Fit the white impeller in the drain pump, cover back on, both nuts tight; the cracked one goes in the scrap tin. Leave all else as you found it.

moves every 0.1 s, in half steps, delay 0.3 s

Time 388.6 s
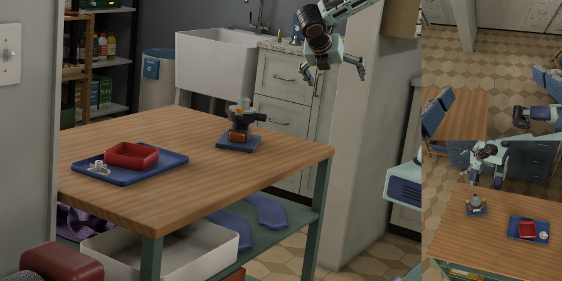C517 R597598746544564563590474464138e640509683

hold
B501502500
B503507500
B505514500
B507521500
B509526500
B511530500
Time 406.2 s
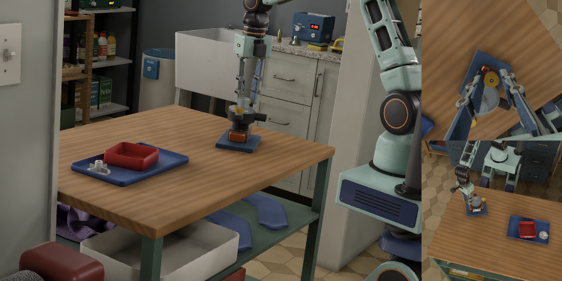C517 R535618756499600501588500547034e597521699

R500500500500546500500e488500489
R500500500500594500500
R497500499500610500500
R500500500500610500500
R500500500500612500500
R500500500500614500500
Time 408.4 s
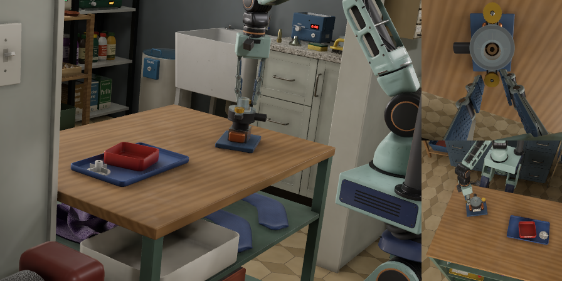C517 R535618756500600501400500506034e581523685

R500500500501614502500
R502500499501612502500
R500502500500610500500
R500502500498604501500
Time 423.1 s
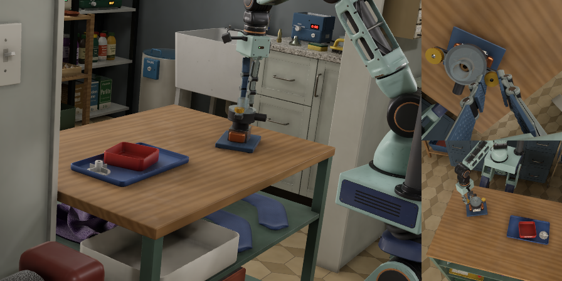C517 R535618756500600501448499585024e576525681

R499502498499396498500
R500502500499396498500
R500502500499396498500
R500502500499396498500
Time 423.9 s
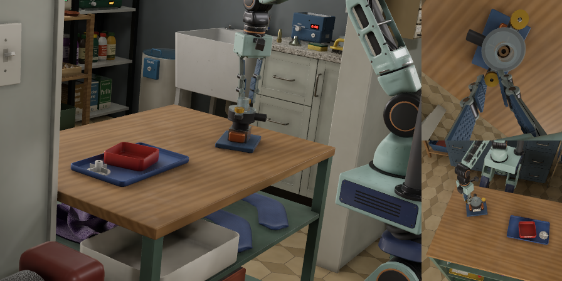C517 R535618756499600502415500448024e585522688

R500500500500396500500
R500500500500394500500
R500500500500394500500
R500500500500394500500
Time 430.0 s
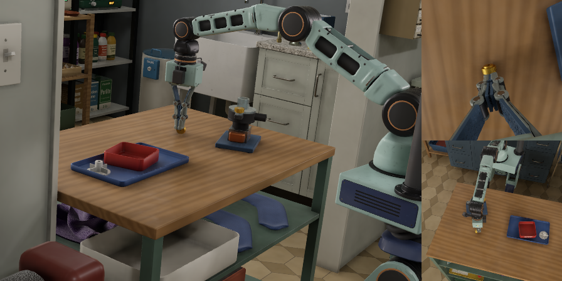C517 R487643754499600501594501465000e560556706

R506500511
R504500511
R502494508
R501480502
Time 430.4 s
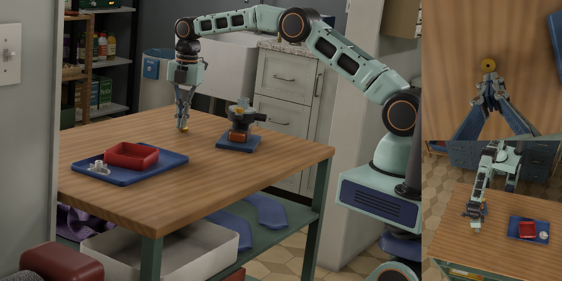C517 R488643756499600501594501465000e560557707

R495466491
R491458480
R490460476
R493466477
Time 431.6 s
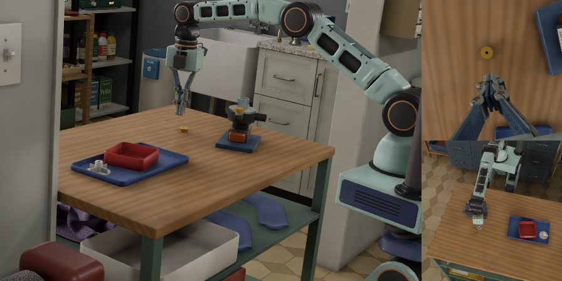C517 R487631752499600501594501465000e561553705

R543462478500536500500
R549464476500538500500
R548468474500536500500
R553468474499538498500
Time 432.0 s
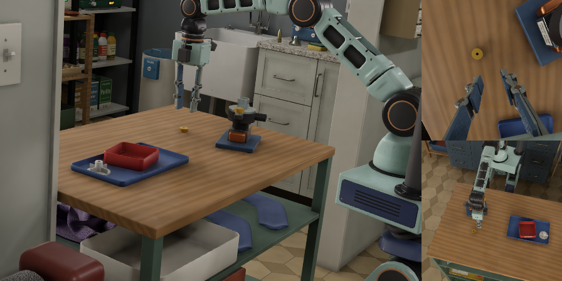C517 R492625749499600501586501448036e565546702

R554470472499538498500
R553474470498538501500
R552474473498536501500e538458462
R552476473499536498500
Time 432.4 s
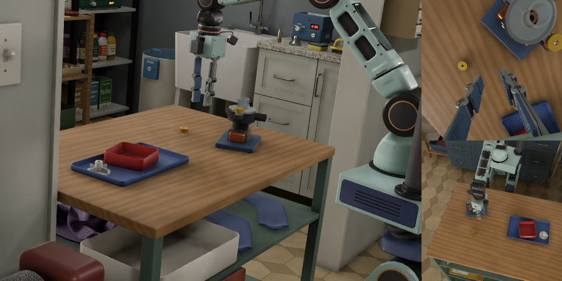C517 R502619744499600501571502429036e574533695

R553478470499536498500
R556478471499536498500
R556480473499538498500
R550486473499536498500
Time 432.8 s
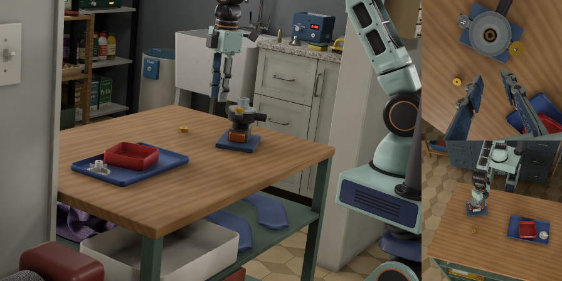C517 R514613737499600501545502411036e583523686

R541498478497530499500
R527508485497522499500
R513516494499516498500
R504518499500512500500
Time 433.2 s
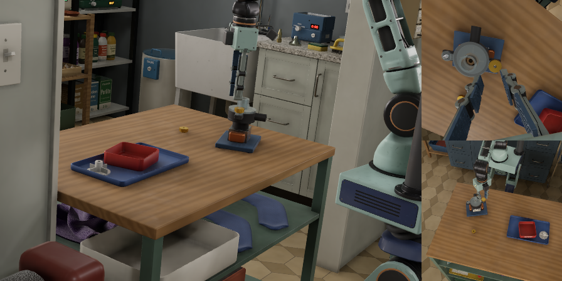C517 R526609731499600502519502402036e593516679

R500512500500506500500
hold
R498500501
hold
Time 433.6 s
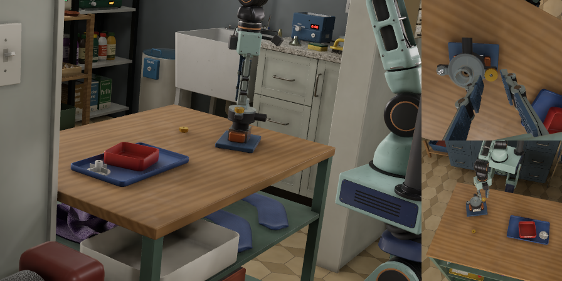C517 R529613730499600501508501400036e595515678

R500500500500508500500
R500500500500546500500
R500500500500586500500
R500500500500604500500
R500500500500608500500
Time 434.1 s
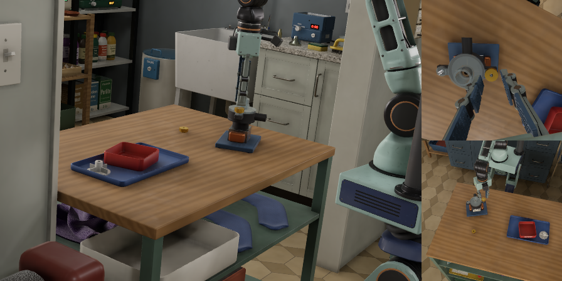C517 R528613730499600501506501400036e595515678

R500500500498610501500
R500500500498610501500
R500500500500610500500
R500500500500610500500
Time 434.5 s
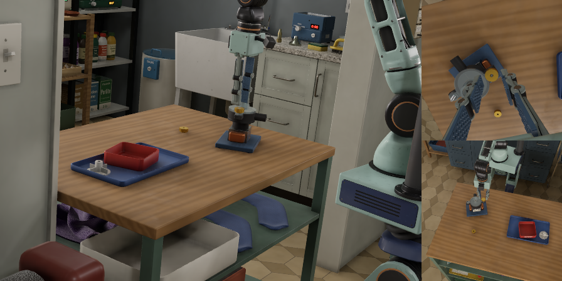C517 R528613730499600501440501420036e593515676

R500500500500608500500e488502483
R500502500500600500500
R499508498500564500500
R500516500500524500500
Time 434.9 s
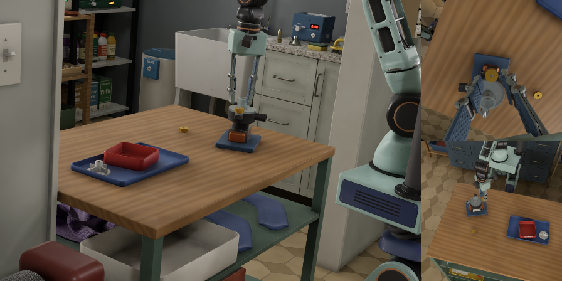C517 R528613730499600501402500480036e592515674

R501520502
R501522502
R500520500
R500516500
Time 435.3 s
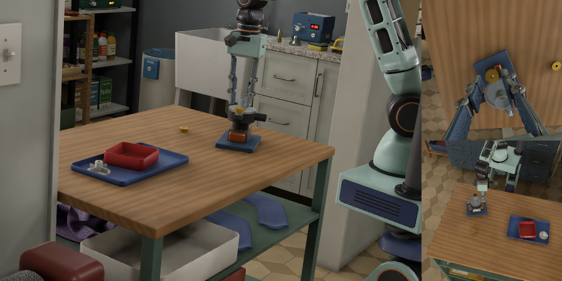C517 R528614730499600501407499538036e589516672

hold
R500502500
R500500500500500500478
hold
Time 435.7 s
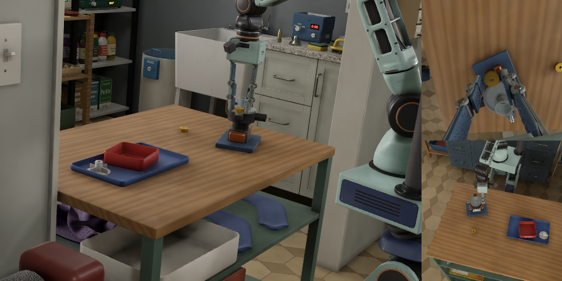C517 R528619730500600501407499538036e588517673

hold
hold
hold
hold
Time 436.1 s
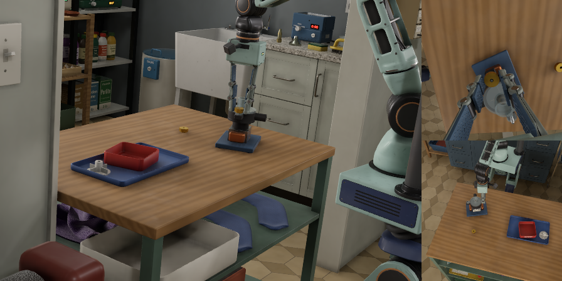C517 R528619730500600501407499538027e588517673

R500500500500492500500
R500500500500454500500
R500500500500414500500
R500500500500394500500
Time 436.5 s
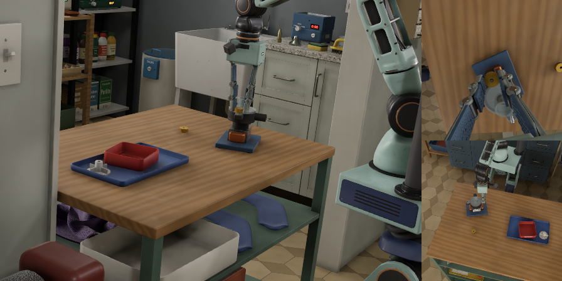C517 R528619730500600501407499538026e588517673

R500500500500390500500
R500500500500392500500
R500500500500392500500
R500500500500390500500
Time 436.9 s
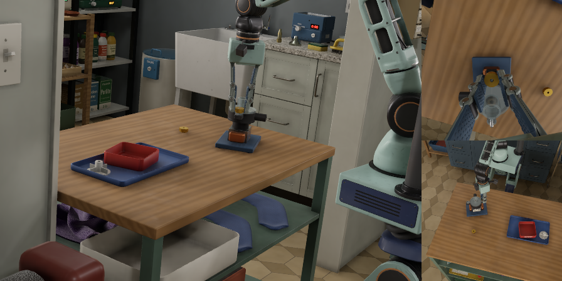C517 R528619730499600501401500485026e589516675

R500500500500392500500
R500500500500390500500
R500500500500390500500
R500500500500390500500
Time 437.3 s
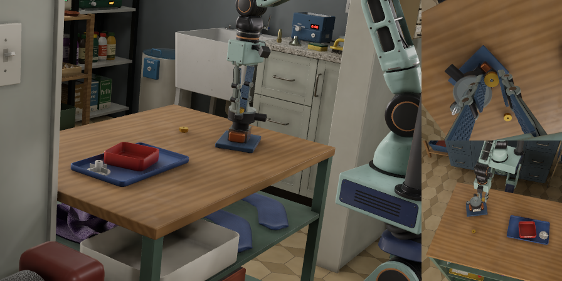C517 R528619730499600501442500418026e592516678

R500500500500392500500
R500500500502390499500e504500505
R500500500502392499500
R500500500500392500500
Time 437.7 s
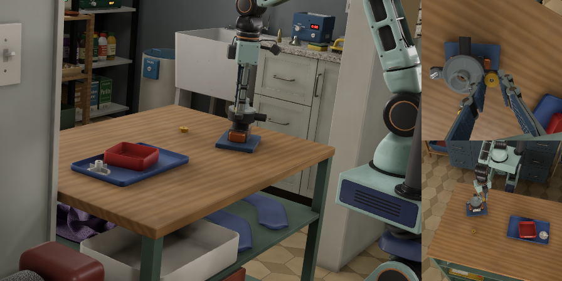C517 R528619730499600500520501402026e594516681

R500500500500390500500
R500500500500388500500
R500500500500390500500
R500500500500392500500
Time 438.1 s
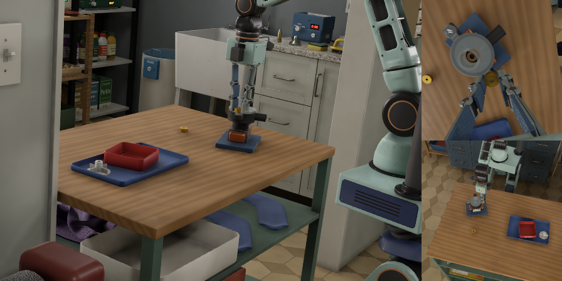C517 R528619730500600501585501447026e595516683

R500500500500396500500
R500500500500422500500
R500500500500454500510
R500500500500478500509
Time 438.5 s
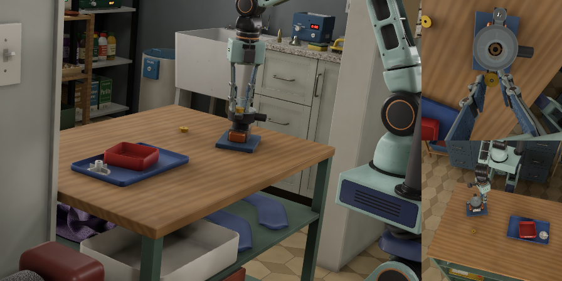C517 R528619730500600501597500526026e597516685

R500500500500492500500
hold
hold
hold
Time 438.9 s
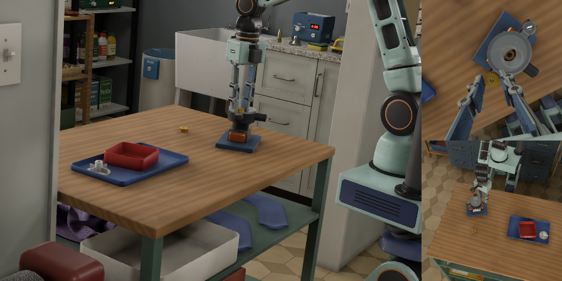C517 R528619730500600501578500562035e598516687

hold
R500500500500546500500
R500500500500594500500
R497500499500612500500
R498498501500610500500
R500500500500612500500
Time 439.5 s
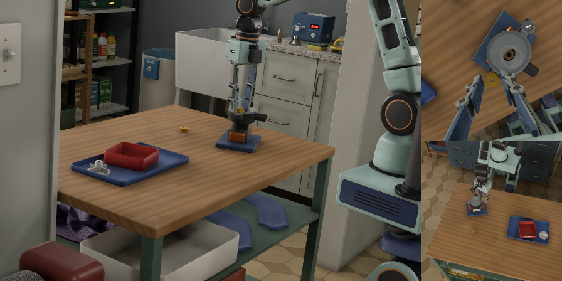C517 R528619730500600501585500552035e598516686

R500500500500614500500
R500500500500612500500e488500483
R500500500500612500500
R499500498500610500500
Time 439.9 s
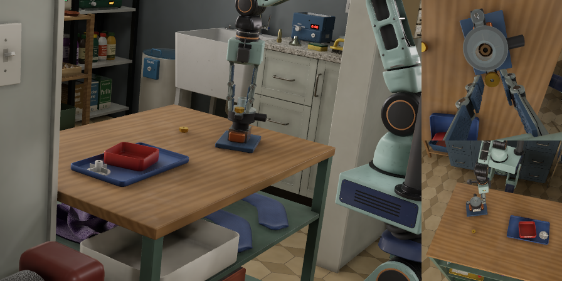C517 R528619730500600501598501482035e596516684

R500500500500612500500
R500500500500612500500
R500500500500612500500
R502500499500614500500
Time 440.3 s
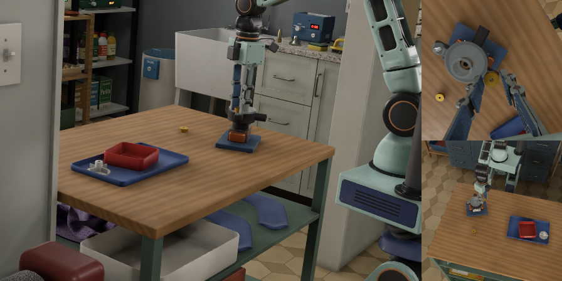C517 R528619730500600501553501415035e594516681

R502500499500612500500
R500500500500612500500
R500500500500610500500
R500500500500610500500
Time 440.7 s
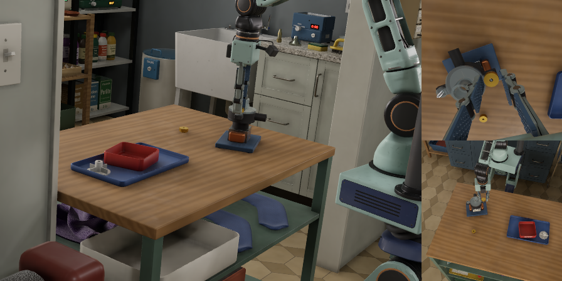C517 R528619730500600501462501408035e592516678

R500500500500614500500e486504482
R500500500500612500500
R500500500500610500500
R500500500500612500500
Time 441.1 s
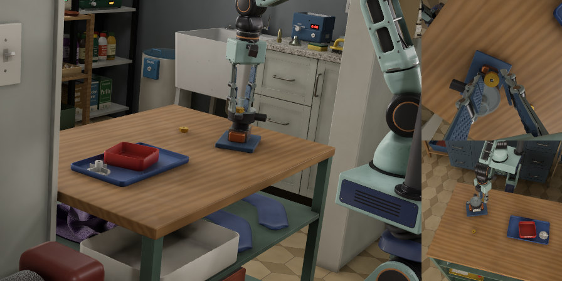C517 R528619730500600501406500466035e590516676

R500500500500614500500
R500500500500614500500
R500500500500612500500
R500500500500610500500
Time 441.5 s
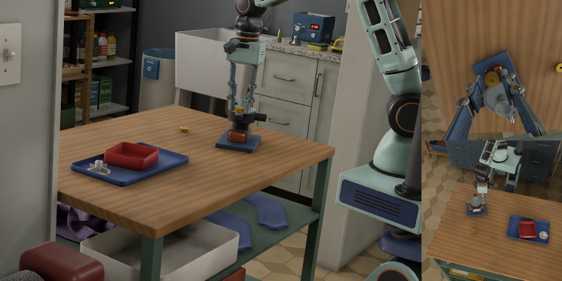C517 R528619730500600501412499547035e587517672

R500500500502606499500
R500502500502572499500
R500502500500534500479
R500500500
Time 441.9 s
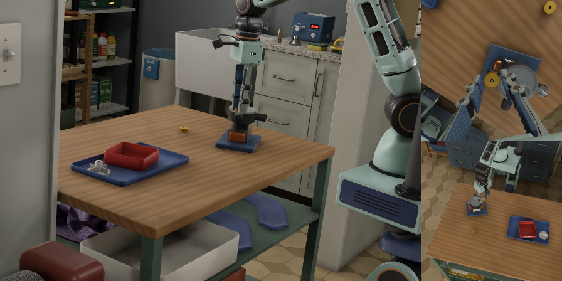C517 R528619730500600500476499597035e585518669

R500498500500494500500
R499500498500460500500
R500498500500426500500e509496508
R500498500500404500500
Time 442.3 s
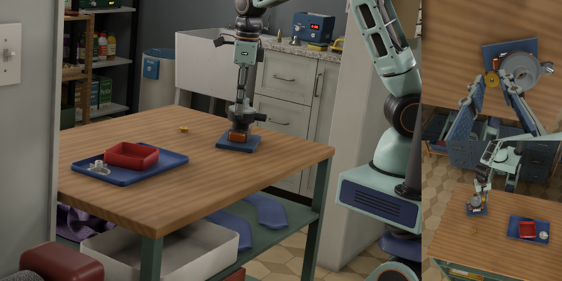C517 R528619730500600501511499599027e583519667

R500498500500394500500
R500498500500388500500
R500498500500388500500
R500498500500388500500
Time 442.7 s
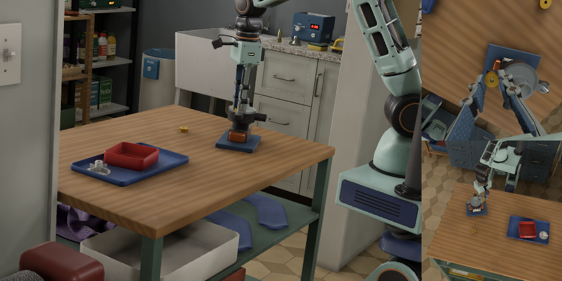C517 R528619730500600501464499593026e585518669

R500498500500388500500
R500498500500386500500
R500498500500388500500
R500498500499388498500
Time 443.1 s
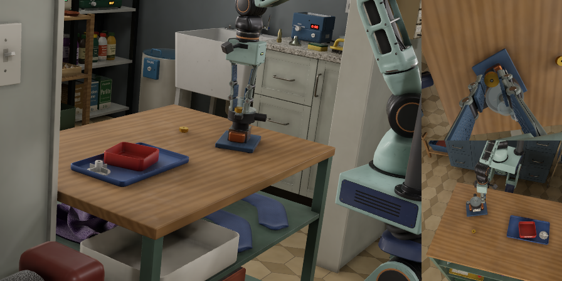C517 R528619730500600501407499537026e588517673

R500498500499388498500
R500498500500388500500
R500498500500388500500
R500498500500386500500
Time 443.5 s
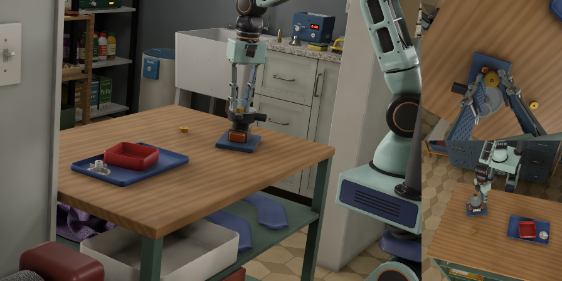C517 R528619730499600501411500455026e591516676

R499498498500386500500
R499498498500386500500e504498505
R499498498500388500500
R499498498500388500500
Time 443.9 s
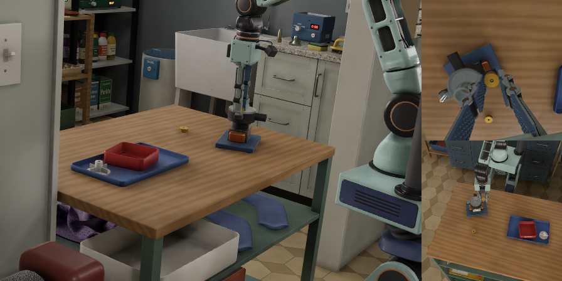C517 R528619730499600501473501404026e593516679

R499498498500386500500
R499498498500386500500
R499498498500386500500
R499498498500388500500
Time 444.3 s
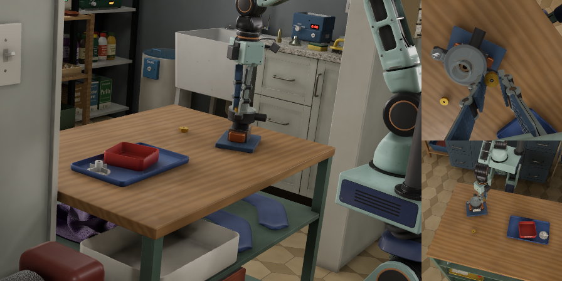C517 R528619730500600501554501416026e594515681

R499498498500386500500
R499498498500386500500
R499498498500392500500
R499498498500420500500
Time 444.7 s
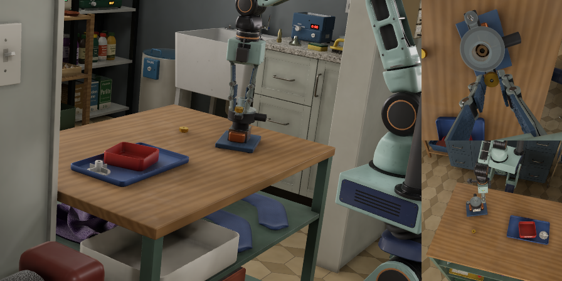C517 R528619730500600501599500483026e596515684

R499498498500454500510
R499498498500478500508
R500498500500492500500
hold
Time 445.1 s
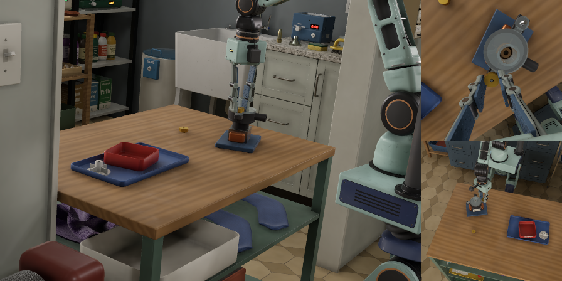C517 R528619730500600501584500554026e598516686

hold
hold
hold
hold
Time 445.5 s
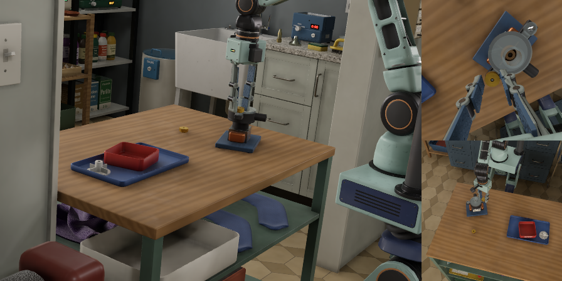C517 R528618730499600501578500563034e598516687

hold
R502500499500546500500
R500500500500592500500
R499500498500610500500
R499500498500610500500
R500500500500610500500
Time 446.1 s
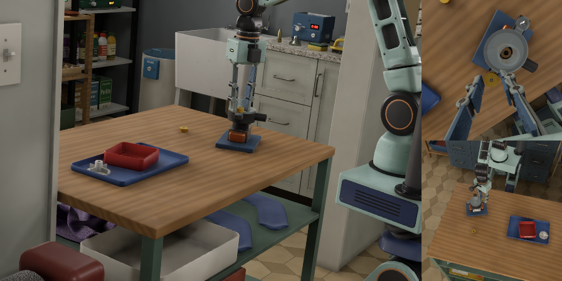C517 R529618730500600501590500543034e598516686

R500500500500614500500
R500500500500612500500e488502483
R500500500500612500500
R498500501500612500500
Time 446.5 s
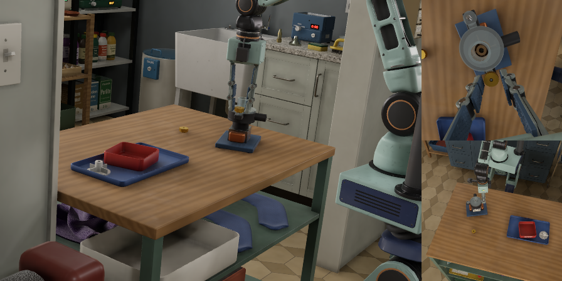C517 R528618730499600501593501462034e596515684

R501500502500612500500
R500500500500612500500
R500500500500612500500
R500500500500612500500
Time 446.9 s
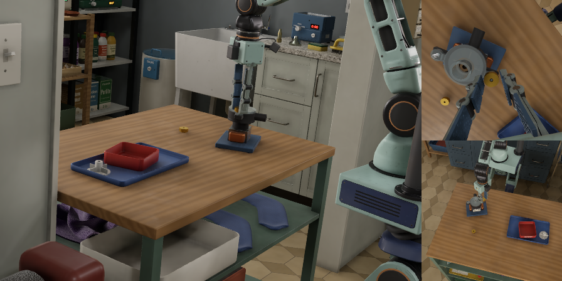C517 R528618730499600501533501406034e594516681

R500500500500610500500
R500500500500614500500
R500500500500614500500
R500500500500610500500
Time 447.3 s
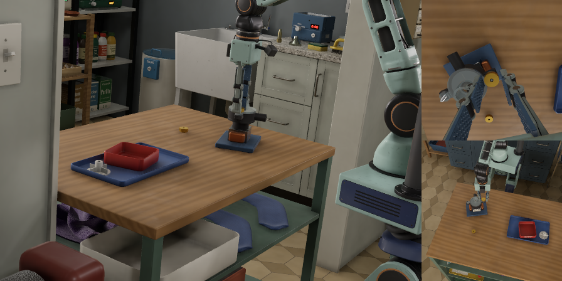C517 R528618730499600501453501412034e592516678

R502500499500612500500
R502500499500612500500e487502481
R500502500500612500500
R499502498500612500500
